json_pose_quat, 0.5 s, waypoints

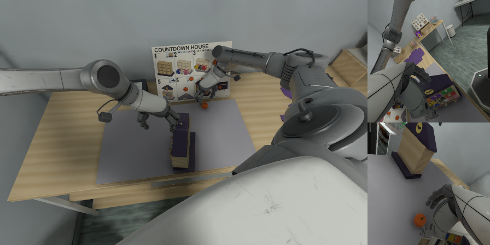R 570 -484 77, 0 1 -100, 15 99 1, 55, tips 13 15 134, 26 87 135, 7 86 135, -11 43 71. L 422 -145 281, 2 -1 -100, 50 87 0, 68, tips 12 -9 134, 26 -93 136, 7 -93 136, -11 -43 71. Base. Head -33 55. Camera 117 -43 756, 47 -31 -82, -55 -84 0
{"right": {"position": [0.570, -0.484, 0.077], "rotation": [0.001, -0.073, -0.997, -0.003], "gripper": 0.055, "thumb": [0.013, 0.015, 0.134], "index": [0.026, 0.087, 0.135], "middle": [0.007, 0.086, 0.135], "ring": [-0.011, 0.043, 0.071]}, "left": {"position": [0.422, -0.145, 0.281], "rotation": [0.009, 0.256, 0.966, -0.003], "gripper": 0.068, "thumb": [0.012, -0.009, 0.134], "index": [0.026, -0.093, 0.136], "middle": [0.007, -0.093, 0.136], "ring": [-0.011, -0.043, 0.071]}, "base": [0.000, 0.000, 0.000], "head": [-0.582, 0.962]}

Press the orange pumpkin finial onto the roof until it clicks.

{"right": {"position": [0.570, -0.484, 0.078], "rotation": [-0.002, -0.073, -0.997, -0.002], "middle": [0.007, 0.087, 0.135]}, "left": {"position": [0.451, 0.045, 0.259], "rotation": [0.004, 0.122, 0.993, 0.001], "thumb": [0.012, -0.008, 0.134]}}
